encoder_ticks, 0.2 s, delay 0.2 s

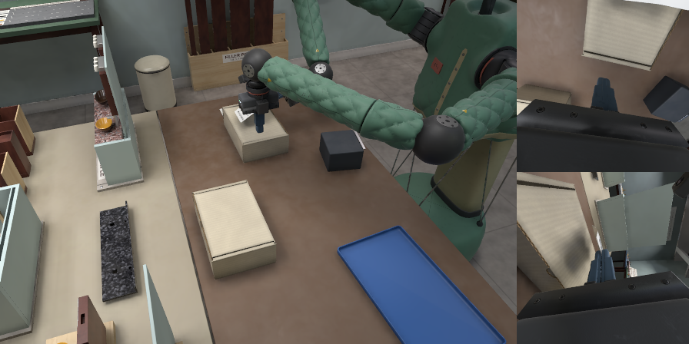R joints 119 28 -125 120 21 -72 27, 831 -33 147, 97 4 -26, 26 1 97, 0. L joints 97 31 -86 82 94 -98 -35, 894 122 145, 0 0 -100, -100 -4 0, 0. Torso joints 454. Base. Camera 1163 1108 845, -19 -73 -65, -96 28 -2
3406,2365,621,3415,2289,1223,2354,0,3152,2398,1072,2985,3123,927,1645,0,454,0,0,2048

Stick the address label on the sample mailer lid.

3401,2366,624,3412,2283,1225,2353,0,3152,2398,1072,2985,3123,927,1645,0,454,0,0,2048
